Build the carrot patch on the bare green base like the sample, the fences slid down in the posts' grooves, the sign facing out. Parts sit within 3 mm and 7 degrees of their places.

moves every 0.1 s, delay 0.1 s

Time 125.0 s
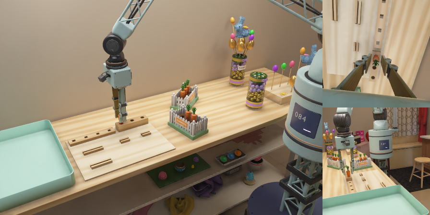C529 R453672550500600500450500587037e530498544

hold
hold
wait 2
R500493500
R500483500
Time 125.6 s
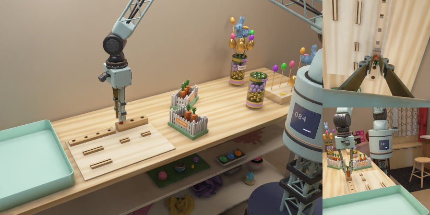C529 R453672550500600500450500587023e530498544

R501468500500502500500
R505461501500505499500
R517463502500510499500
R529473504499515499500
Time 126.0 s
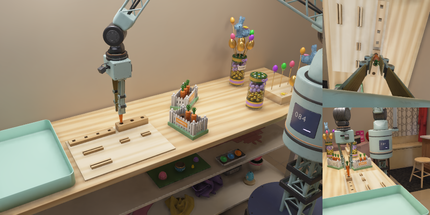C529 R454661550499600500453499588023e535490543

R537482505499518499500
R538488506500518499500
R537492505500518498500
R536494505500518498500
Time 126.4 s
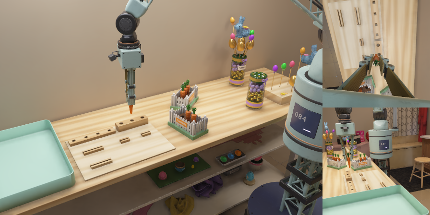C529 R468652552498600500476500597023e545476545

R536495505500519497500
R536495505500519498500
R535495505500518498500
R535495505499518498500
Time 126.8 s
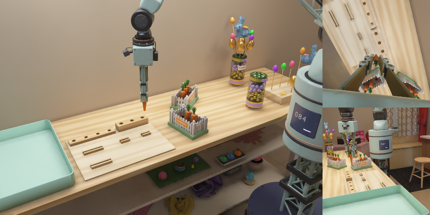C529 R483649554498600500503500600023e552468546

R534495505499518498500
R535495505500518499500
R535494505500518499500
R535495505500518498500
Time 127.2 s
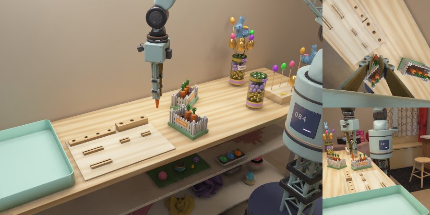C529 R496647556499600500526501596023e559461548

R536496505500519498500
R536499505500518498500
R537505505500518498500
R535513505500518498500
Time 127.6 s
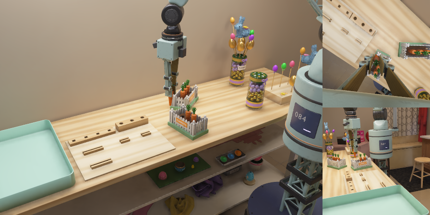C529 R511645558498600500552501586023e565455550

R527522504500517499500
R519529503500516499500
R509527501500511499500
R503518500500506499500
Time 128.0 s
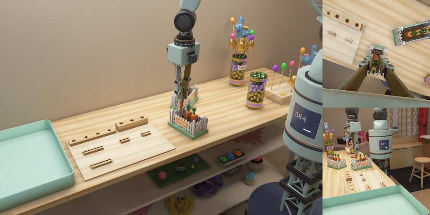C529 R524652560499600500572501569023e563458553

R501507500
hold
hold
hold
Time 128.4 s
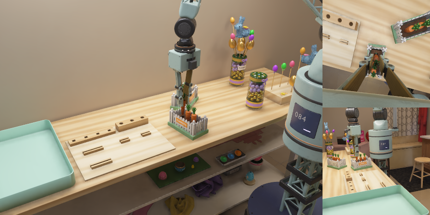C529 R526659560500600500577500563023e559461554

hold
R499507500
R499515500
R499522500
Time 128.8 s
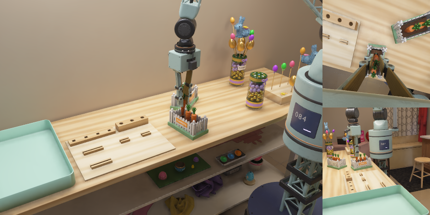C529 R526660560500600500577500563023e559462554

R501523499
R500519500
R501513500
R500505500
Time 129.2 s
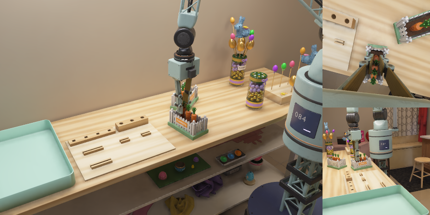C529 R525669560500600500577500563023e552469555

hold
R500501500
hold
R500501500500500500510
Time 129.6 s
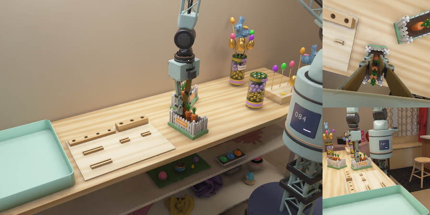C529 R525670560500600500577500563023e551470555

hold
hold
hold
R501498500
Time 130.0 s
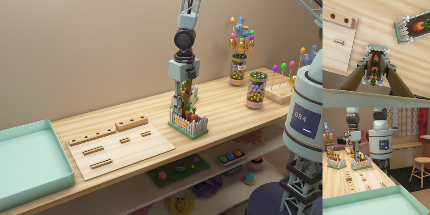C529 R525670560500600500577500563033e551470555

R500492500
R500483500
R500469500
R500457500
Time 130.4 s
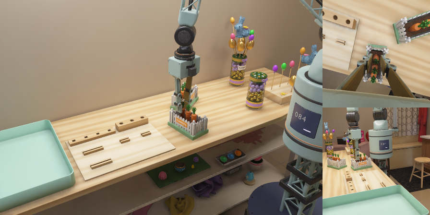C529 R525667560500600500577500563033e554468555

R500450500
R500449500
R500452500
R500457500
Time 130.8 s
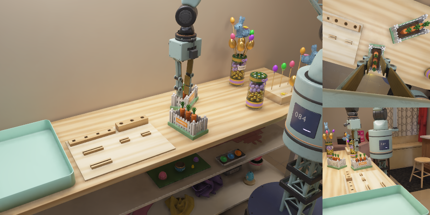C529 R526644560499600500577501563033e569452552

R500470500
R500482500
R500492500
hold
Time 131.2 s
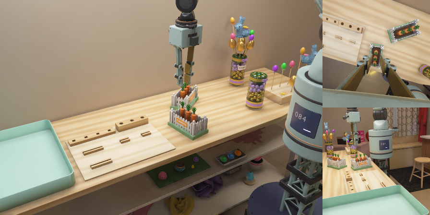C529 R526633560499600500577500563033e580444550

hold
hold
hold
hold
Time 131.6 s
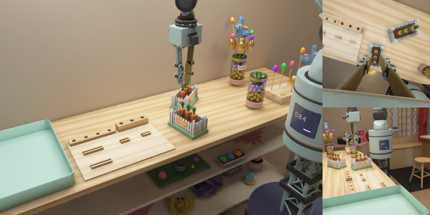C529 R526632560500600500577500563033e580443550

hold
hold
hold
hold
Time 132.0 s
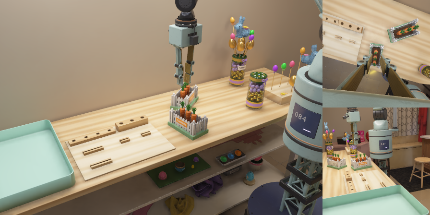C529 R526632560500600500577500563033e580443550

hold
hold
hold
hold
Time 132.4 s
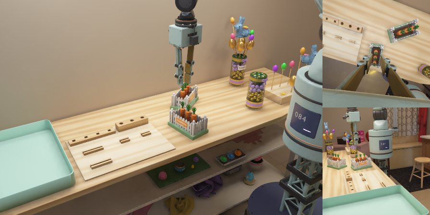C529 R526632560500600500577500563033e580443550

done
